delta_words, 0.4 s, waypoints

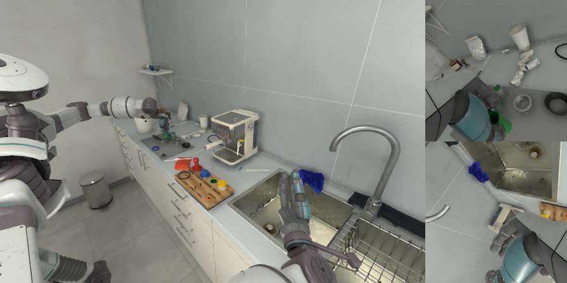R 219 370 465, 9 -71 70, 3 71 71, 36, tips 21 30 153, 34 86 155, 9 86 155. L -381 549 1293, -1 100 0, -10 0 -100, 21, tips 22 -36 153, 34 -78 154, 9 -77 155. Base. Camera 696, -2 45 89, 100 5 0

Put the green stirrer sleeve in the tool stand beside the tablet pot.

R down 1 tipaway 0t500500500m500500500 L right 66 up 19 near 118 tipnear 1 cw 18 close 15t501482495i499508498m500510496 B500500500
